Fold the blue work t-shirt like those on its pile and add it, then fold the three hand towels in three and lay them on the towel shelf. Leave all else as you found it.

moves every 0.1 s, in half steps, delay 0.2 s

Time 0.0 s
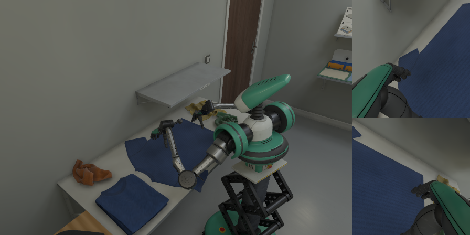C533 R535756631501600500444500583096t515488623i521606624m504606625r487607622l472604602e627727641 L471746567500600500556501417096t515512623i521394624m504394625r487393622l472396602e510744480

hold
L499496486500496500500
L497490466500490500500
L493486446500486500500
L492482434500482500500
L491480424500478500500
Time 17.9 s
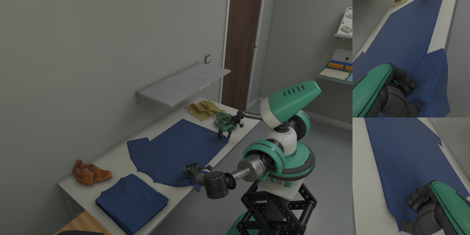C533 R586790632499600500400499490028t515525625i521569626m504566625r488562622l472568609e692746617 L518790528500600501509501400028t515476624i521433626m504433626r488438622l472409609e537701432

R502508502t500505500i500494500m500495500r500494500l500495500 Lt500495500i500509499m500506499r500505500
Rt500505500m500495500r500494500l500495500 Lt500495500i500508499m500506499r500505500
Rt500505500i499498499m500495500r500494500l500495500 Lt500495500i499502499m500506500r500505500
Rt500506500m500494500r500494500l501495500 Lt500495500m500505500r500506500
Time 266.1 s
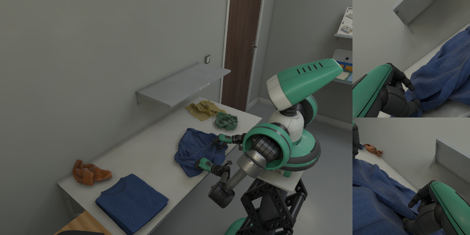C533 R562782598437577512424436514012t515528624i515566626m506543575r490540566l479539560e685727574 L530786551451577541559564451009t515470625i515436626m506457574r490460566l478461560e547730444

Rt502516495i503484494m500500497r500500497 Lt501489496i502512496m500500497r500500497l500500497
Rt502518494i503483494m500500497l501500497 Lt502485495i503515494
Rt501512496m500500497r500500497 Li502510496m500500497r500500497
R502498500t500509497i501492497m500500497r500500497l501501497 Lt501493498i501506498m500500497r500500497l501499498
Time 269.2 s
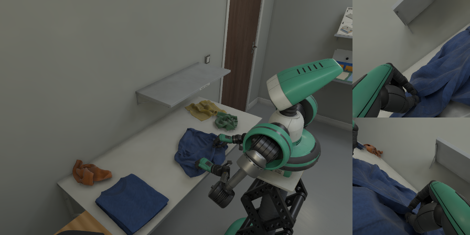C533 R562782598437577512424436514000t514540623i516554624m507544566r491541559l479540554e685726574 L530786551451577541559564451000t515462625i517448626m507456574r490460566l478461560e547729444

Rm500501498 Lt501486495i502513496m500500498r500499498l501500498
Rr500501499 Lt502479491i504521491m500500497r500500497
Lt502476490i504523490m500500497r500500497l501499497
Ri503483493r500501499 Lm500500497r500500497
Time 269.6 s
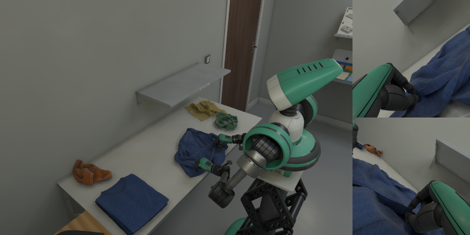C533 R562782598437577512424436514000t514540623i516554624m507545563r490542557l478541551e685726574 L530786551451577541559564451000t515460625i517448626m507456572r490460564l479461558e547729444

Rr500501499 Lm500500497r500500497l501500498
Lm500500497r500500497l500500498
Rt503517493 Lm500500497r500500497l500500498
Lm500500497l500500498
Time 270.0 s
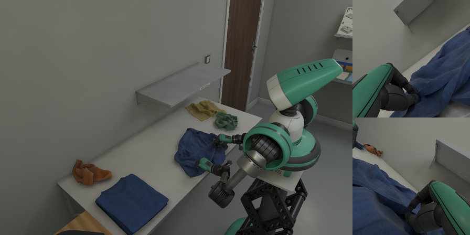C533 R562782598437577512424436514000t514539623i517553625m507545563r490543556l478541551e685726574 L530786551451577541559564451000t515459625i517449625m507456569r490460561l479460556e547729444

Lm500500497r500499497l500499498
Lm500500497l500499498
R500498500 L500498500l500499498
R500484498498500496500 L496484498498500498500m500499498r500499499
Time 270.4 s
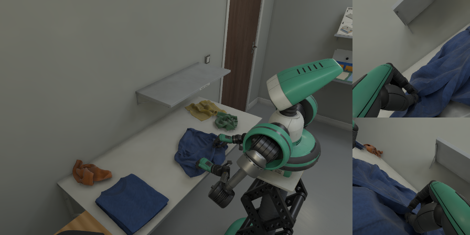C533 R562782598437577512424436514000t514539623i517553625m507545563r490543556l478541551e685726574 L530786551451577541559564451000t515459625i517449625m507456565r490459558l479460553e547729444

R500468496497500492500 L488466495495500494500l500499499
R495454492497500488500 L477450490493500491500r499499499
R493446489497500484500 L471440487491500489500r499499499
R488438483496502482500 L461434485489502489500r499499499
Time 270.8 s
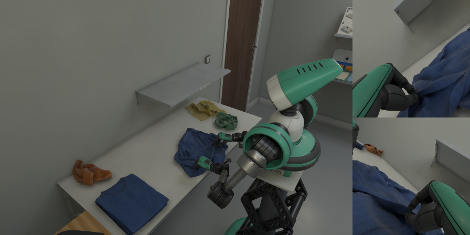C533 R562778598440579511422439515000t514539623i517553625m507545563r490543556l478541551e687726574 L528781551453579540561562450000t515459625i517449626m507455563r490458557l478459551e546728442

R488436479496504480500 L455434486489506489500e455452472
R484436475496506480500 L449436486491510489500r500499500e453444470
R479438472496506480500 L445438487491512489500e457440468
R477442470496506482500 L443442487491512491500e463442471
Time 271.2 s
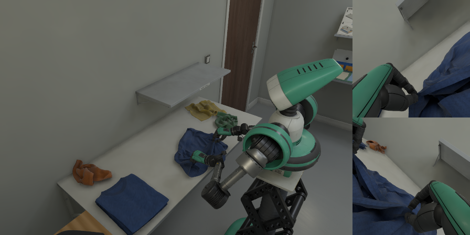C533 R560766594451587510415450518000t514539623i517553625m507545563r490543556l478541551e687728570 L520768548461585535564553444000t515459625i517449626m507455563r490458556l478458551e538721436

R477448468496506482500 L443448489493512493500
R479460470497506484500 L451460490493510493500
R484468473497504488500 L459470492495506494500
R490482483 L476482496498504496500
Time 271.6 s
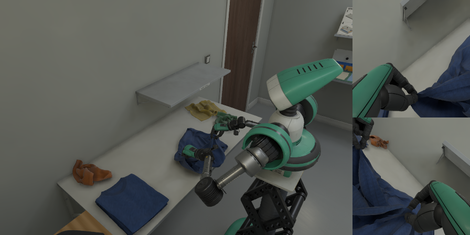C533 R556755587463592509410462522000t514539623i517553625m507545563r490543556l478541551e680733566 L509757545469589533561545435000t514458625i517449626m507455563r490457556l478458551e530709430

R495492494500500498500 L490492499
hold
L500500500
hold
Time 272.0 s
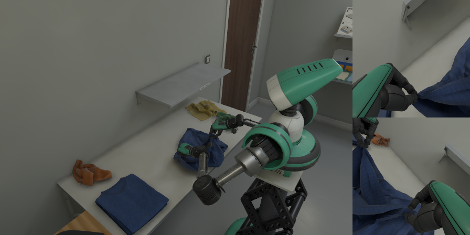C533 R554751584467594509409466524000t514539623i517553625m507545563r490543556l478541551e674735566 L505754544472591532561542433000t514458625i517449625m507455563r490457556l478458551e528704428

hold
hold
L500502500
hold
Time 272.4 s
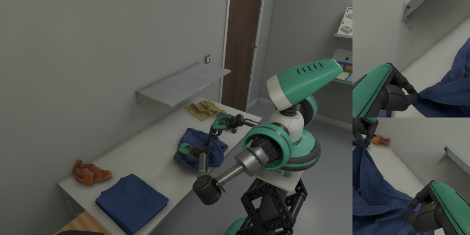C533 R554752585467594509409466524000t514539623i517553625m507545563r490543556l478541551e674735566 L504754544472590532561543433000t514458625i517449625m507455563r490457556l478458551e528704428

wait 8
R502498500 L498496500
R504488498500500498500 L486486499498502500500
R503476494500498496500 L470474499498504500500
R505464490499494494500 L454462498498506498500
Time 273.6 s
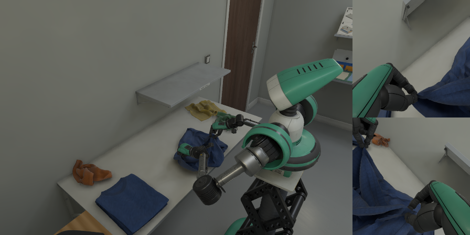C533 R554751585467594509409466524000t514539623i517553625m507545563r490543556l478541551e674735566 L504754544472590532561543433000t514458625i517449625m507455563r490457556l478458551e528704428

R507458487499492494500 L444456499498508498500
R509452487497492492500 L434446500500510498500
R511446487497492492500 L430442498500510498500
R511442487497492490500 L426438499498510498500t505478491
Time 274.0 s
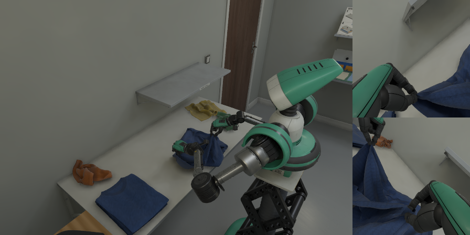C533 R556744582470595507407469520000t514539623i517553625m507545563r490543556l478541551e672733570 L494746544474591531558541429000t512458624i517450625m507455563r490457556l478458551e525697427

R511442485499492490500 L426438499498510498500
R511442485499492492500 L426438501498510498500e483452510
R511446485497492492500 L428442500498510498500e483454514
R509448487497492492500 L434444498498508498500e485460517
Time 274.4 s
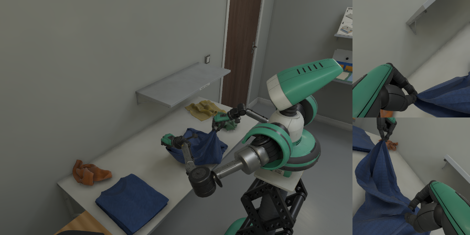C533 R558732579476597505404476515000t514539623i517553625m507545563r490543556l478541551e668731576 L479734544478592532553539425000t511458624i518451625m507455563r490457556l478458551e521687428

R509454487497492492500 L442450499498508498500t506478492e489466515
R507460489499494494500 L450456500500508500500
R505470492499496494500 L462468499500506500500
R504482496 L478480498t506477491i503520490
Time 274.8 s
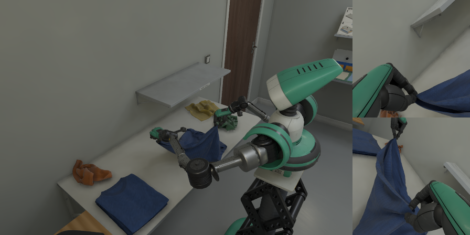C533 R560723577480598503403480510000t514539623i517553625m507545563r490543556l478541551e663729580 L467724544480593532549538421000t511458624i518451625m507455563r490457556l478458551e519681431

hold
hold
hold
hold
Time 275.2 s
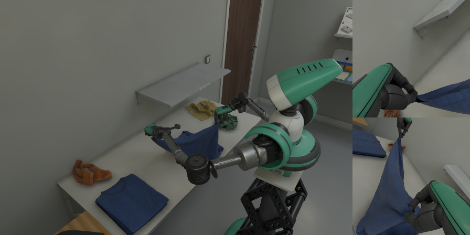C533 R561719575483599502402483508000t514539623i517553625m507545563r490543556l478541551e660727582 L462719544481593533547537420000t510457624i518451625m507455563r490457556l478458551e518679432

hold
L500500500
hold
hold
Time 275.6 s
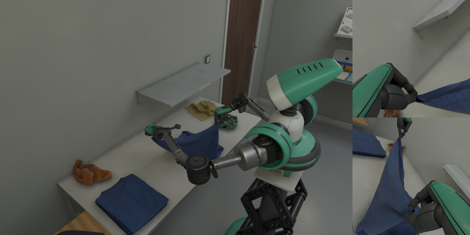C533 R561719575483598502402483508000t514539623i517553625m507545563r490543556l478541551e660727582 L462719544481593533547538420000t510457624i518450625m507455563r490457556l478458551e518679432

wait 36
B503505496
B508514488
B514526479
B519536471
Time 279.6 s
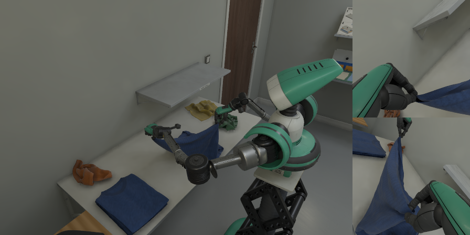C533 R561719576482598502402482509000t514539623i517553625m507545563r490543556l478541551e659727582 L462719545481593533546538420000t510457624i518450625m507455563r490457556l478458551e517679433

B524545465
B528551459
B531556455
B533558452
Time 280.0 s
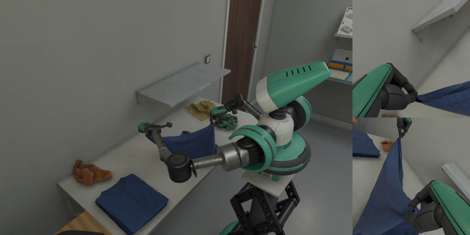C533 R552719574483598504403483518000t514539623i517553625m507545563r490543556l478541551e652727573 L450719552484593534539538416000t510456624i518451625m507455563r490457556l478458551e499679435

B534559452
Lt508479492 B533558453
B531555455
Li503519491 B527550459
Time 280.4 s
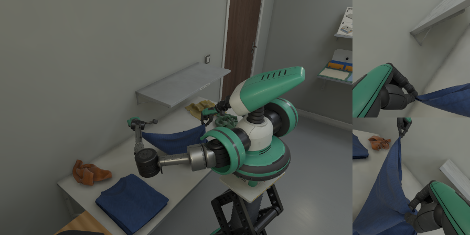C533 R538719574484598506406483531000t514540623i517553625m507545563r490543556l478541551e637727559 L434719566489593536527538411000t508455624i518452625m507455563r490457556l478458551e467679443

B523543465
B518535472
B513525480
B508514489
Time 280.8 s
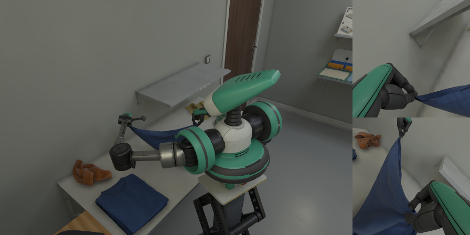C533 R524719575485599508411483542000t514540623i517553625m507545563r490543556l478541551e620727547 L420720580494593537516537409000t508455623i517452625m507455563r490457556l478458551e435679456

hold
hold
hold
hold
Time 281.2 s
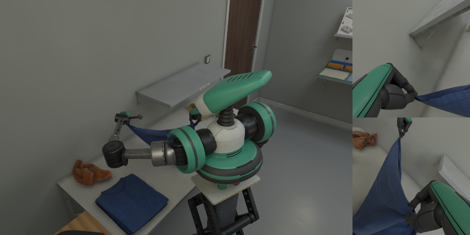C533 R522719576485599508412483544000t514540623i517553625m507545563r490543556l478541551e617727545 L418720583495593537515537408000t508455623i517452625m507455563r490457556l478458551e431679458

hold
hold
hold
hold
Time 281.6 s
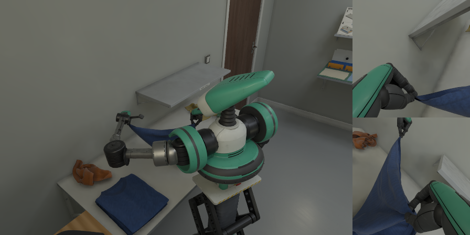C533 R523719575485598508412483544000t514540623i517553625m507545563r490543556l478541551e617727545 L419719582494593537515538408000t508455623i517452625m507455563r490457556l478458551e431679458

hold
hold
hold
hold
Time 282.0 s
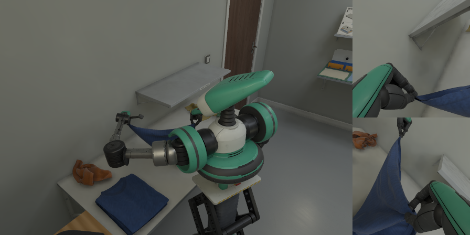C533 R523719575485598508412483544000t514540623i517553625m507545563r490543556l478541551e617727545 L419719582494593537515538408000t508455623i517452625m507455563r490457556l478458551e431679458

hold
hold
hold
hold
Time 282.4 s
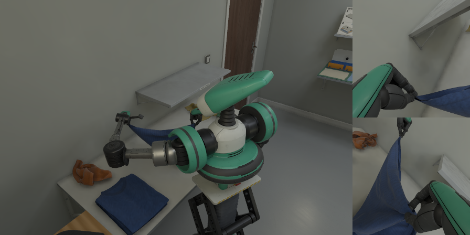C533 R523719575485599508412483544000t514540623i517553625m507545563r490543556l478541551e617727545 L419719582494593537515537408000t508455623i517452625m507455563r490457556l478458551e431679458

hold
hold
hold
hold
hold
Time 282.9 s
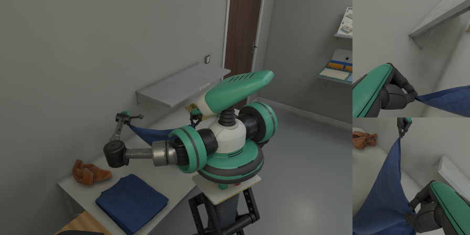C533 R523719575485598508412483544000t514540623i517553625m507545563r490543556l478541551e617727545 L419719582494593537515538408000t508455623i517452625m507455563r490457556l478458551e431679458

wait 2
R495508486500498498500 L496506500
R490518473500494496500 L492514499
R487524463498492496500 L490522499502502500500
R484528457497490494500 L488524499
R481534449497490494500 L486528499502502500500
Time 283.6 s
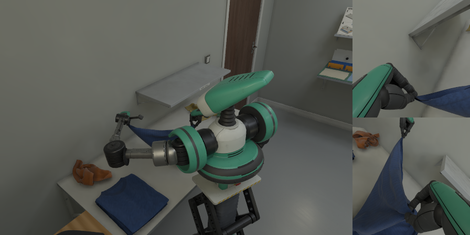C533 R522721573486599508411484542000t514540623i517553625m507545563r490543556l478541551e617728545 L418721582494593537515538408000t508455623i517452625m507455563r490457556l478458551e431680458

R477538444497488492500 L484532497500504500500
R477540440497486492500 L482536496502504502500
R474542438497486492500 L482540496
R474546434495486490500 L484542495502502500500
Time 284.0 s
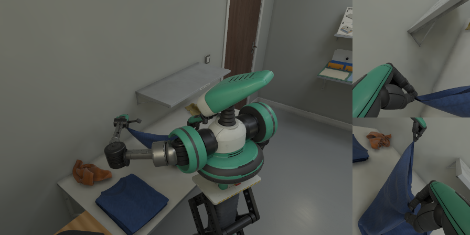C533 R519728563490599505407489536000t514540623i517553625m507545563r490543556l478541551e616730542 L416727582495592538513538409000t508455623i517452625m507455563r490457556l478458551e431682459

R472550430495484490500 L483544493502504500500
R470550428497484490500 L483548491
R469552426497484490500 L485550489502504502500
R469552426497484490500 L485550489
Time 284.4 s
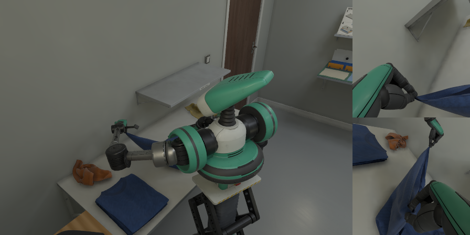C533 R513738549496600502403496526000t514540623i517553625m507545563r490543556l478541551e612732539 L412735581496592539511540409000t508455623i517452625m507455563r490457556l478458551e432685459

R469554426495482492500 L487552487502502500500
R469554426497482492500 L489554485500504500500
R469554426499482494500 L489554485
R469552426499482494500 L489554485500504500500
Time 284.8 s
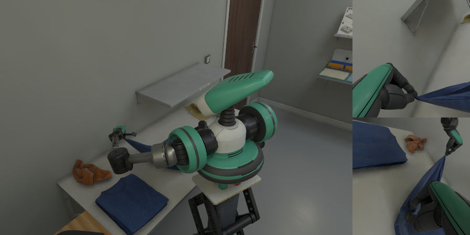C533 R507749534503600500401503514000t514540623i517553625m507545563r490543556l478541551e606735536 L409746579496591540509541409000t508455623i517452625m507455563r490457556l478458551e434691460

R472550430500482496500 L491554485
R472548434500484496500 L492554483
R474548436500484496500 L493552485500502502500e516530505
R475544440500486496500 L493550485500504502500e517530507
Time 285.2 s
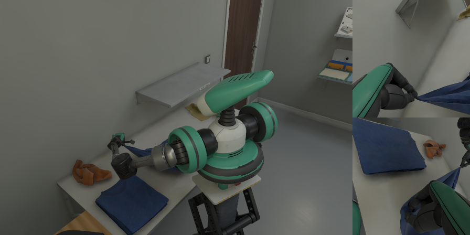C533 R501760519508600501400508501000t514540623i517553625m507545563r490543556l478541551e600738531 L406758576497591540506540409000t508455623i517452625m507455563r490457556l478458551e437700460

R477540444500486496500 L495546484e519530506
R479538450500488496500 L497544484500502500500e518528504
R480532456500488496500 L497536486e515524507
R485530463500490498500 L499534488500502500500e515520507
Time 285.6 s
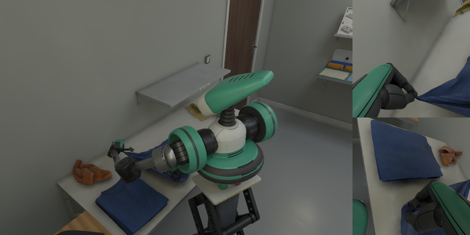C533 R495770506511599502401511490000t514540623i517553625m507545563r490543556l478541551e594739526 L405769573498591540504540409000t508455623i517452625m507455563r490457556l478458551e441707461

R487522469500492498500 L497526490e511514507
R492512481 L497516494500502500500
hold
hold
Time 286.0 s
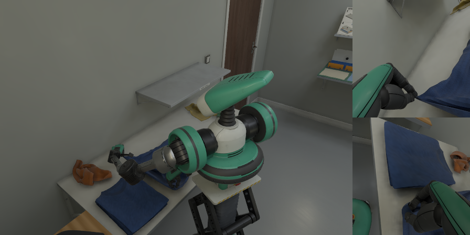C533 R492776498514599503402514483000t514540623i517553625m507545563r490543556l478541551e589739523 L404776570498591541504541409000t508455623i517452625m507455563r490457556l478458551e444711462

hold
hold
hold
L500496500
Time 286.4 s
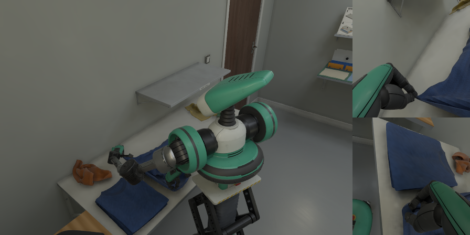C533 R491777497514599503402514483000t514540623i517553625m507545563r490543556l478541551e589740523 L404777570498591541503541409000t508455623i517452625m507455563r490457556l478458551e444711463

hold
hold
hold
hold
